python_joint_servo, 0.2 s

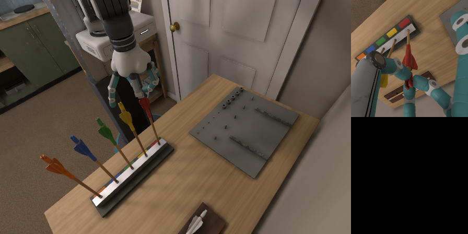R joints 20 13 116 1 50 -19, 495 -155 359, 2 0 -100, 100 -2 2, 7, tips 0 -11 132, 89 -29 145, 6 9 132, -7 10 132, -89 -29 145. Torso joints 829. Base. Camera 889 -357 718, -50 41 -76, 72 68 -11
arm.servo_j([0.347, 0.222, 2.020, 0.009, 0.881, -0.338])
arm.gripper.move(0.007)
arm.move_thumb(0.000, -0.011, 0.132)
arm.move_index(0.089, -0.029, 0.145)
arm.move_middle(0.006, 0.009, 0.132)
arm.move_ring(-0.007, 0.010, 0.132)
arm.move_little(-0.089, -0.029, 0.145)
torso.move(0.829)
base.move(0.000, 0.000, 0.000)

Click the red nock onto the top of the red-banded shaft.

arm.servo_j([0.348, 0.227, 2.021, 0.009, 0.874, -0.339])
arm.gripper.move(0.000)
arm.move_thumb(0.000, -0.006, 0.128)
arm.move_middle(0.004, 0.005, 0.129)
arm.move_ring(-0.004, 0.005, 0.128)
